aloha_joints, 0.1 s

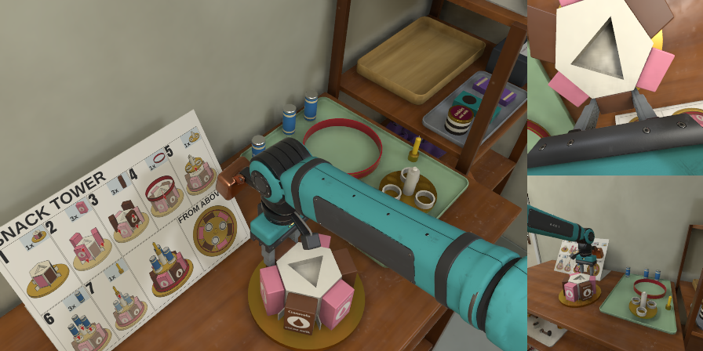R joints 1 6 100 0 73 -6, 709 -8 88, 0 0 -100, -10 100 0, 53. Camera 305 364 918, 51 -42 -75, -64 -77 -1
[0.012, 0.105, 1.753, -0.004, 1.282, -0.107, 0.48]

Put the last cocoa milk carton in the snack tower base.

[0.012, 0.106, 1.756, -0.004, 1.279, -0.106, 0.42]
